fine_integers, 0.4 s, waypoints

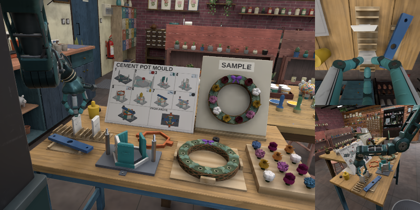R 516 138 114, 0 0 -100, -83 55 0, 23, tips 0 -20 153, 17 10 152, -17 10 152. Base. Camera -337 -325 520, 92 11 -37, 14 -99 4
51598,13756,11401,-14860,27675,79,2275,0,-2001,15272,1687,974,15198,-1691,977,15210,0,0,0

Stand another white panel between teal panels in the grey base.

51691,13700,8356,-14860,27671,78,2898,0,-2301,15272,1987,1174,15298,-1991,1177,15310,0,0,0
